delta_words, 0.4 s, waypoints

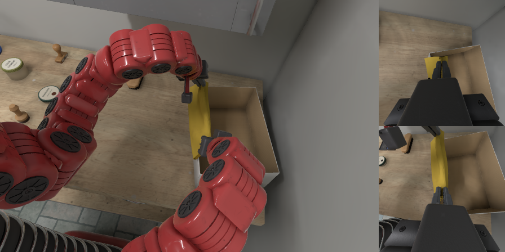R 88 523 303, -7 77 64, 98 18 -11, 6. L 75 523 512, 31 84 45, 95 -30 -10, 3. Camera 1599, 6 83 55, 100 -7 0

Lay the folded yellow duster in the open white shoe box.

R right 43 up 16 away 13 ccw 2 tipright 7 close 2 L right 43 up 16 away 11 tipaway 6 ccw 3 close 3
